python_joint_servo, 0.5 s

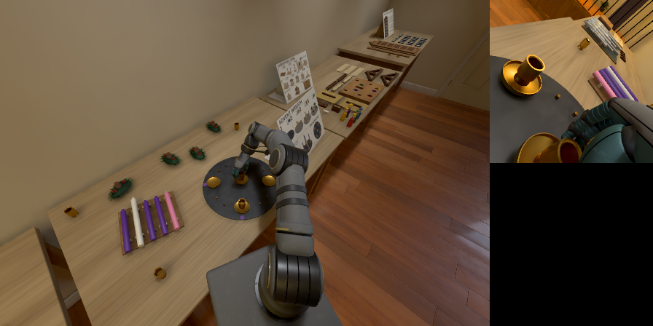R joints 29 67 25 55 7 83 -128, 525 -59 85, 0 1 -100, -36 93 1, 31, tips 13 17 104, 18 61 106, 3 61 106. Torso joints 595. Base. Head -22 48. Camera 14 129 766, 62 -25 -74, -37 -93 0
arm.servo_j([0.503, 1.177, 0.433, 0.953, 0.124, 1.449, -2.227])
arm.gripper.move(0.031)
arm.move_thumb(0.013, 0.017, 0.104)
arm.move_index(0.018, 0.061, 0.106)
arm.move_middle(0.003, 0.061, 0.106)
torso.move(0.595)
base.move(0.000, 0.000, 0.000)
head.move(-0.383, 0.837)

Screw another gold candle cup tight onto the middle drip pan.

arm.servo_j([0.460, 1.230, 0.429, 0.847, 0.076, 1.548, -2.289])
arm.gripper.move(0.010)
arm.move_thumb(0.014, 0.034, 0.101)
arm.move_index(0.017, 0.048, 0.103)
arm.move_middle(0.003, 0.054, 0.104)
